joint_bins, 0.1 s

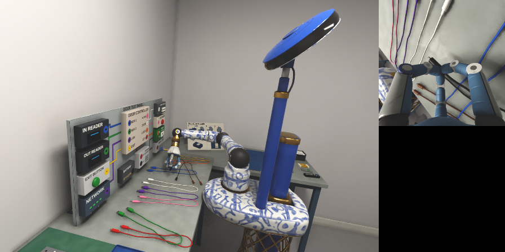R joints 78 90 92 95 122 -85 -77, 477 -127 58, -4 54 -84, 5 -84 -54, 1, tips 0 -9 130, 8 1 133, -9 1 133. Torso joints 576. Base. Camera 137 1055 663, 19 -95 -24, -97 -22 8

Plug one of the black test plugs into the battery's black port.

134 126 133 126 134 127 131 0 128 128 128 128 128 128 128 128 128 128 128 128 128
